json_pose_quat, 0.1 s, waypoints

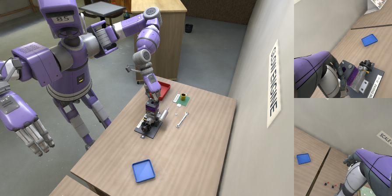R 447 -381 385, 0 0 -100, 100 0 0, 96, tips 15 -12 123, 21 106 124, 4 106 125, -13 107 122. L 470 126 158, -1 1 -100, -95 30 1, 5, tips 18 -33 107, 18 -61 108, 7 -44 73, -10 -40 65. Base. Camera 876 -425 796, -46 58 -68, 79 61 -1
{"right": {"position": [0.447, -0.381, 0.385], "rotation": [0.000, 0.707, 0.707, 0.001], "gripper": 0.096, "thumb": [0.015, -0.012, 0.123], "index": [0.021, 0.106, 0.124], "middle": [0.004, 0.106, 0.125], "ring": [-0.013, 0.107, 0.122]}, "left": {"position": [0.470, 0.126, 0.158], "rotation": [0.000, -0.592, 0.806, 0.005], "gripper": 0.005, "thumb": [0.018, -0.033, 0.107], "index": [0.018, -0.061, 0.108], "middle": [0.007, -0.044, 0.073], "ring": [-0.010, -0.040, 0.065]}, "base": [0.000, 0.000, 0.000]}

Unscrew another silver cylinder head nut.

{"right": {"position": [0.447, -0.381, 0.384], "rotation": [0.000, 0.707, 0.707, 0.000]}, "left": {"position": [0.472, 0.125, 0.159], "rotation": [0.002, -0.329, 0.944, 0.002], "middle": [0.007, -0.044, 0.074]}, "base": [0.000, 0.000, 0.001]}
